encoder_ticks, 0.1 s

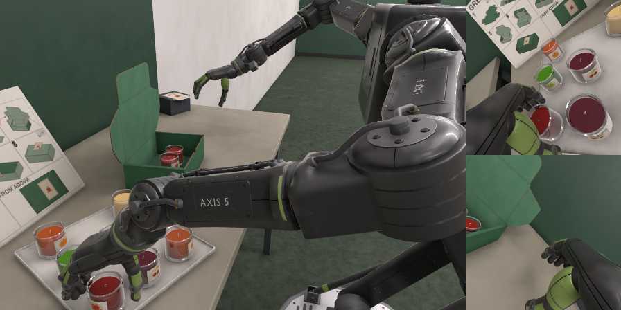R joints -65 122 35 97 8 -5 97, 578 -303 931, 31 13 -94, 87 37 33, 75, tips 15 2 125, 21 92 125, 4 92 125, -12 92 122, -27 91 109. L joints 45 77 -67 91 61 -33 29, 490 466 821, 3 0 -100, -100 -4 -3, 76, tips 15 -1 124, 21 -92 126, 4 -92 126, -12 -92 121, -27 -93 107. Torso joints 421. Base. Camera 194 819 1257, 23 -88 -42, -96 -26 2
1314,3436,2444,3150,2135,1993,3148,75,15,2,125,21,92,125,4,92,125,-12,92,122,-27,91,109,2559,2923,1287,3086,2737,1669,2382,76,15,-1,124,21,-92,126,4,-92,126,-12,-92,121,-27,-93,107,421,0,0,2048

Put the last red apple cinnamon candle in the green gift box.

1314,3436,2444,3150,2135,1992,3148,75,15,2,125,21,92,125,4,92,126,-12,92,122,-28,94,107,2560,2923,1287,3086,2737,1668,2382,70,15,-7,124,21,-87,125,4,-86,126,-12,-86,121,-27,-85,108,421,0,0,2048
